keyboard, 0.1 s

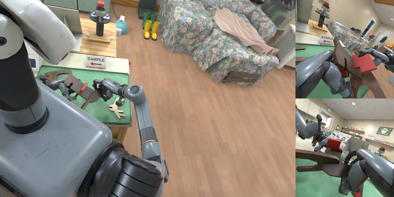R -69 761 599, -52 85 6, -63 -42 65, 20, tips 15 20 108, 26 73 108, 6 40 68, -13 38 63. L -163 762 577, 86 45 -26, -22 -14 -97, 36, tips 17 -10 113, 27 -82 114, 6 -44 75, -13 -40 67. Base. Camera 872, 19 77 61, 97 -24 0

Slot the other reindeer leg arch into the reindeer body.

R> x15 L> x1
